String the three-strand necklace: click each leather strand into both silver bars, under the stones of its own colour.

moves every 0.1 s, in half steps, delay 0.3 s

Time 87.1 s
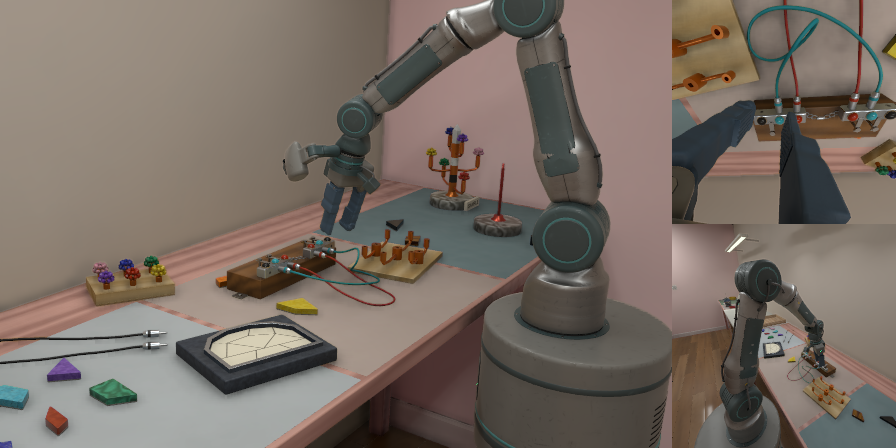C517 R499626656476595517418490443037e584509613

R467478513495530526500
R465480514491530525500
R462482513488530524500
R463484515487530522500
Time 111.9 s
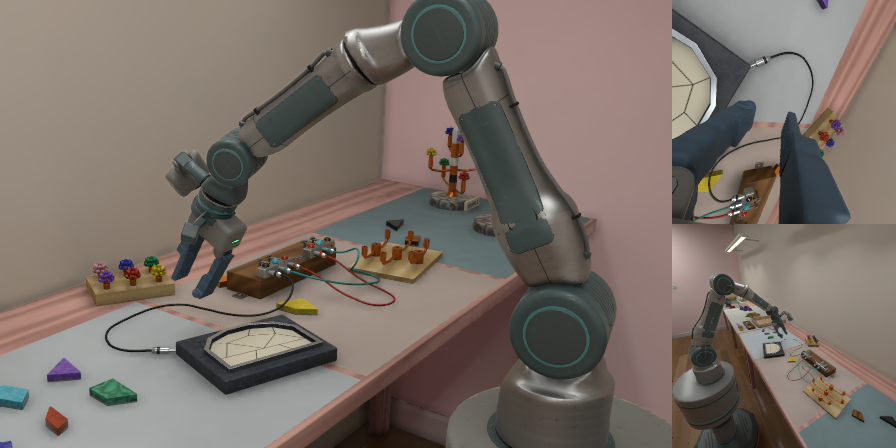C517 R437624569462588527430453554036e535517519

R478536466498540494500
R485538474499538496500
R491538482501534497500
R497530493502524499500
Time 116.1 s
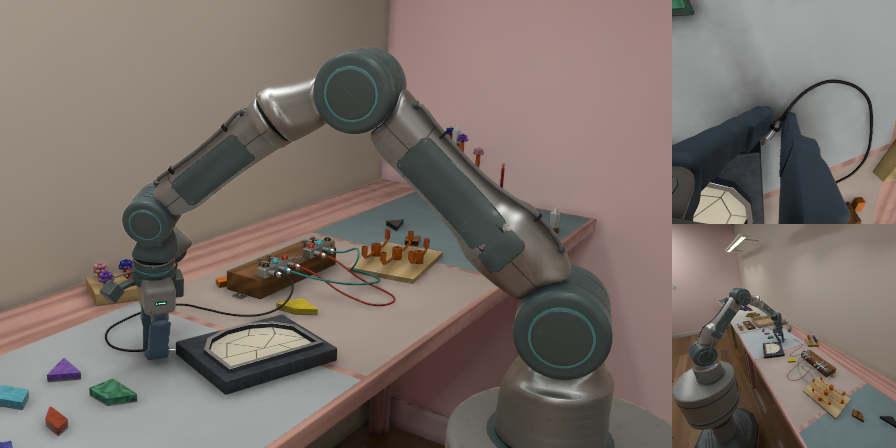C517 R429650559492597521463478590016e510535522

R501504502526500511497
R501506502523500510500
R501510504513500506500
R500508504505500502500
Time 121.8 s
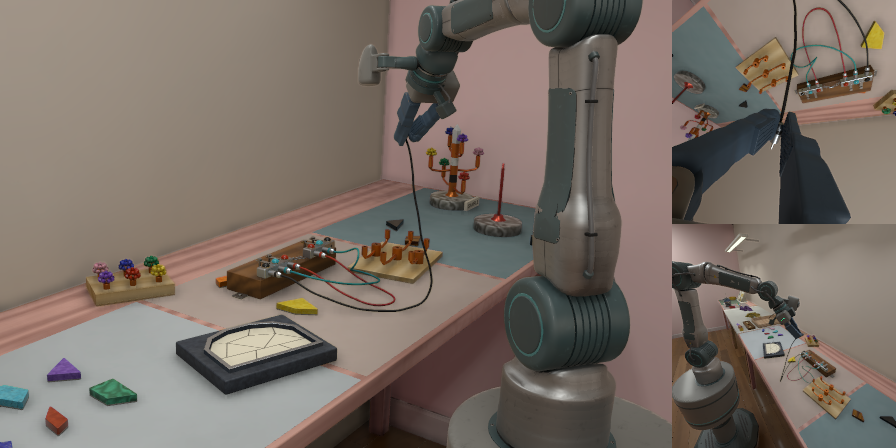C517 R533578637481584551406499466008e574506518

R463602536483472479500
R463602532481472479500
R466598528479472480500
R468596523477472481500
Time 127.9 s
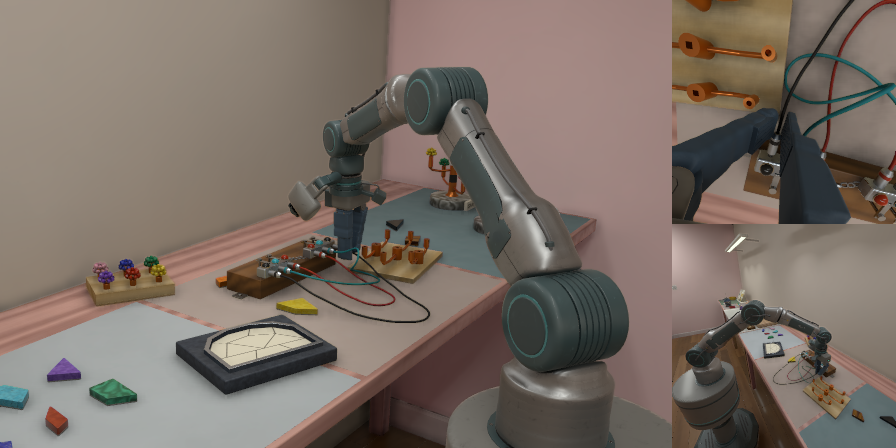C517 R510642659503600504443505418009e546545575

R499494498498500494500
R497494499
R494496502
R488496507
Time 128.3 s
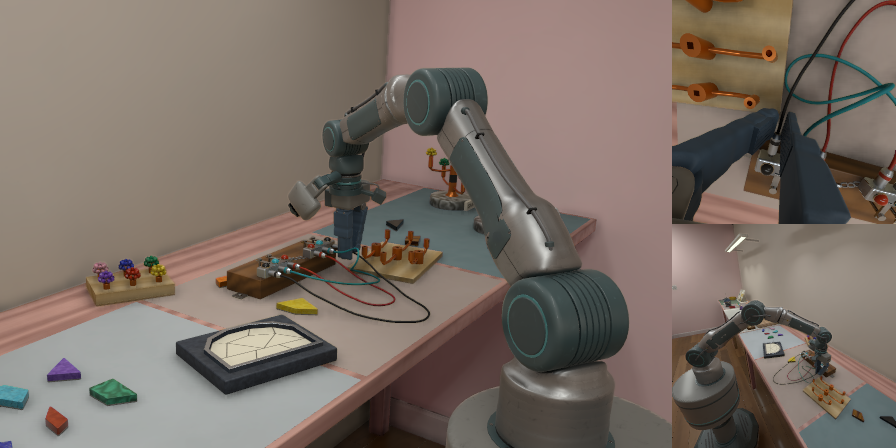C517 R510641659505600503443505418009e545546575

R482496509
R477496513
R475496514
R477496513
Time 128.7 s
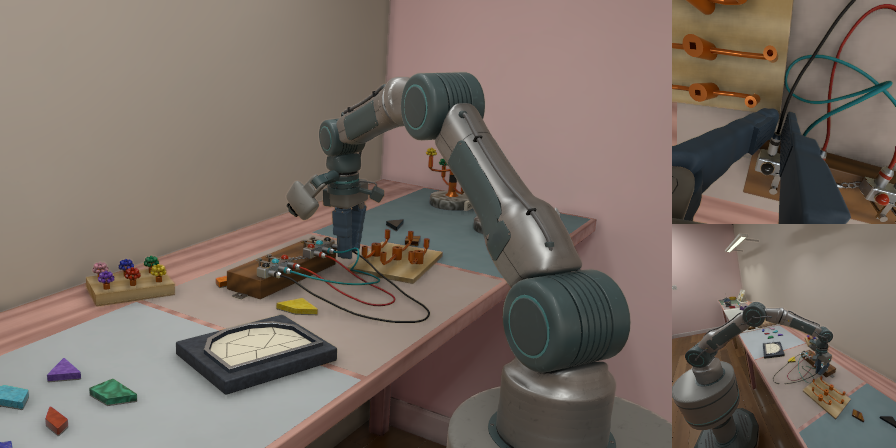C517 R510641659506600502443505418009e544548576

hold
hold
R493496503
R501496497
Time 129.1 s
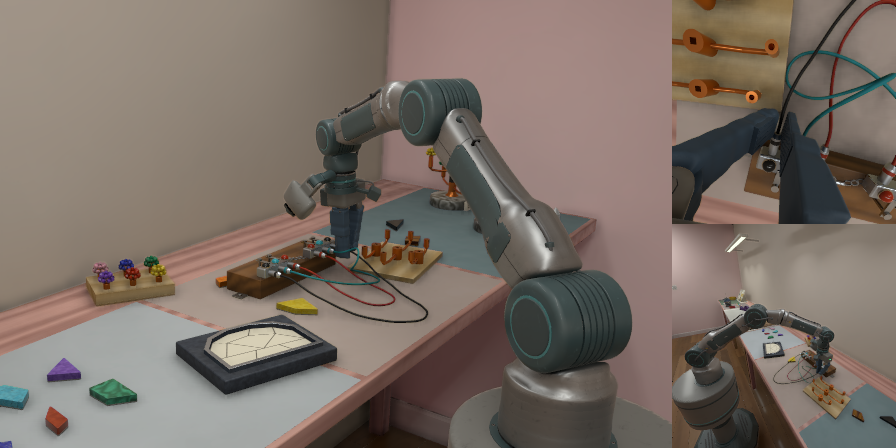C517 R509641660507600501443505418009e543550577

R502496495
R502494495
hold
hold
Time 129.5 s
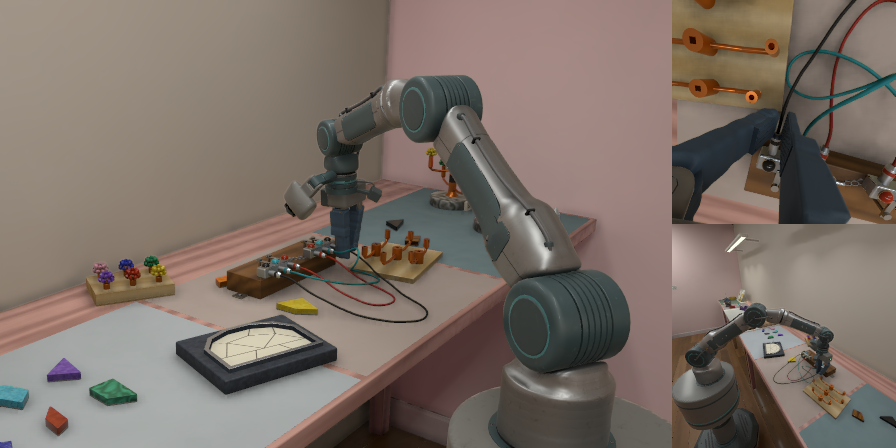C517 R509642660506600502443505418009e544548576

R500494496500500500510
R499494496500500500504
hold
hold
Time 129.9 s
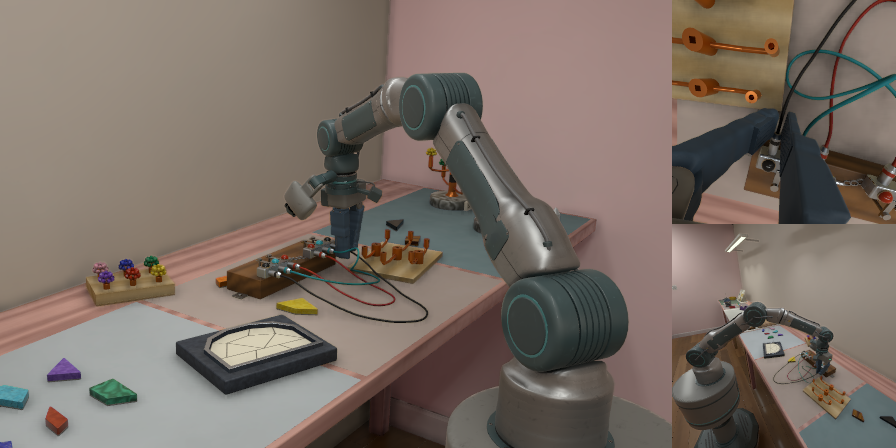C517 R509641660506600502443505418009e544548576

R501498497
hold
hold
hold
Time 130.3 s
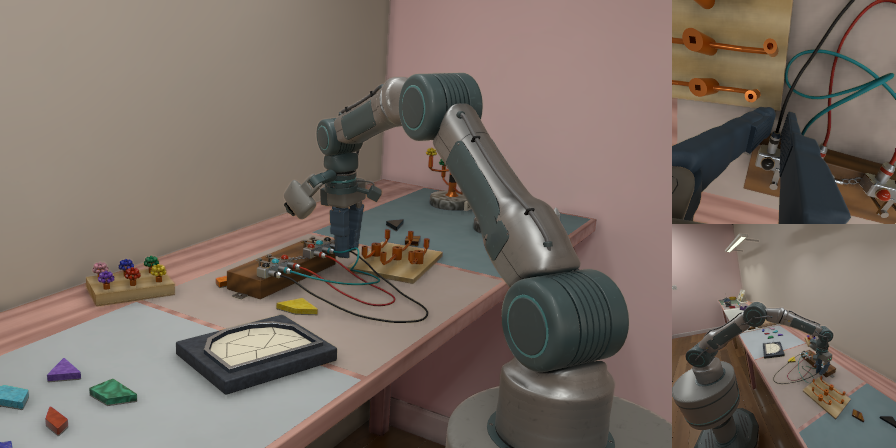C517 R509641659506600502443505418013e544548576

hold
R501474497
R503452497503500501540
R507430495509500505540
R514426492517500510540
R519430488525500514526
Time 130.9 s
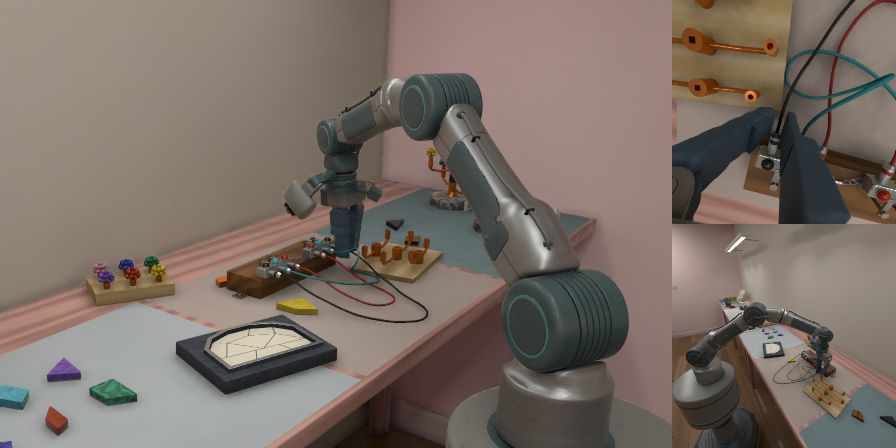C517 R509639659506600502443505418013e544546575

R522440485531498518500
R522446485533498519500
R524446484533498519500
R524446484533500519500
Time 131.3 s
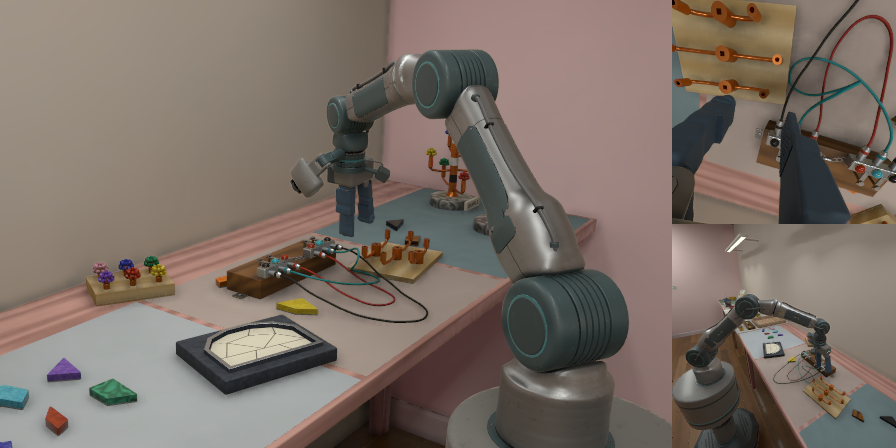C517 R511626658499599515442512419060e551531563

R524446484533498519500
R518456486527498515500
R515466490520500512500
R510474494514500509500
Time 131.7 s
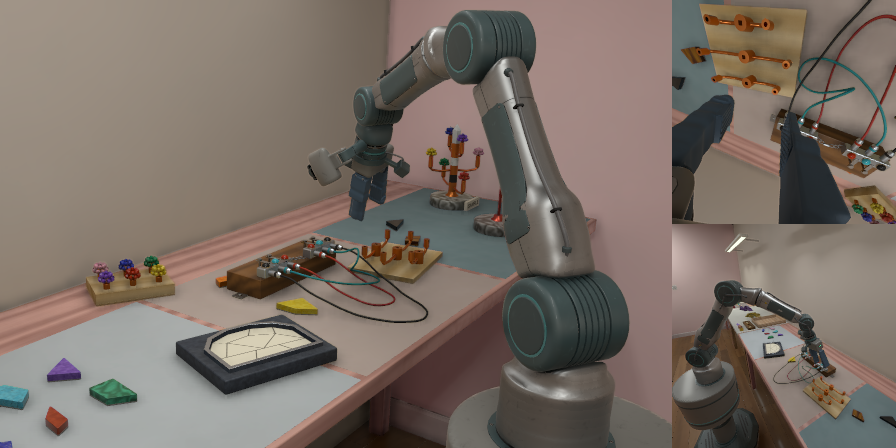C517 R516615656486591538441523423060e560518548

R510476494514500507500
R506484493
hold
R501498497500500500500
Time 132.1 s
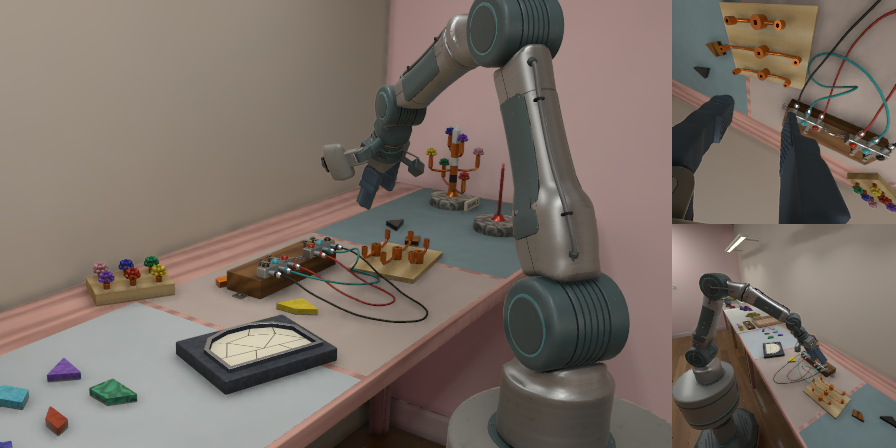C517 R519609654479584551439529426060e564514540

hold
hold
hold
hold
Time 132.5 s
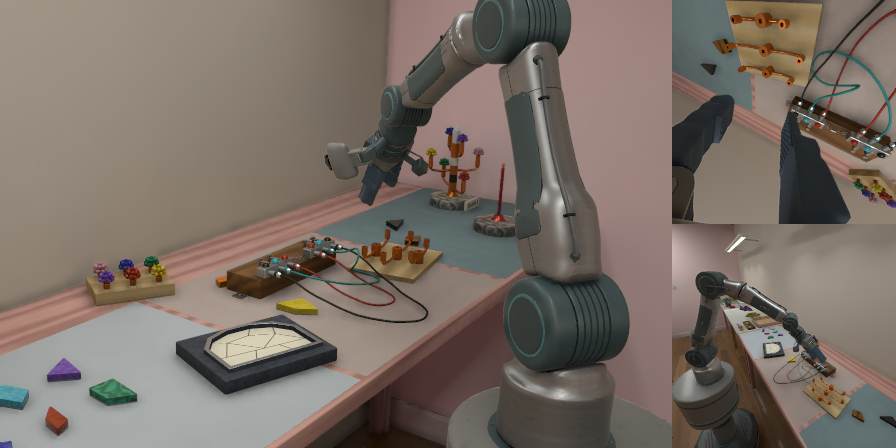C517 R519608654478582553439530427060e565513540

hold
hold
hold
hold
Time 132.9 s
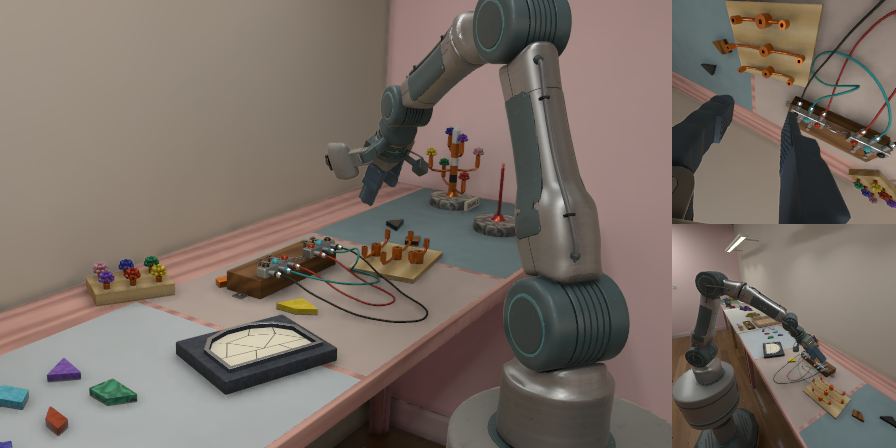C517 R519608654478582553439530427060e565513540

hold
hold
hold
hold
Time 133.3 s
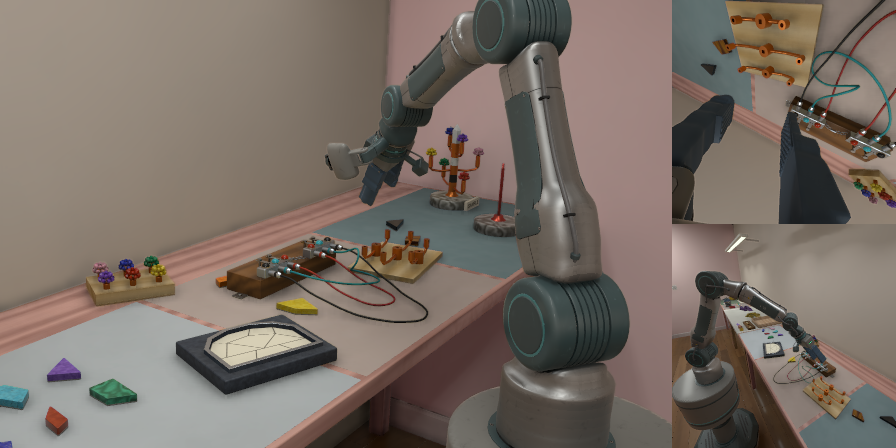C517 R519608654478582553439530427060e565513540

done
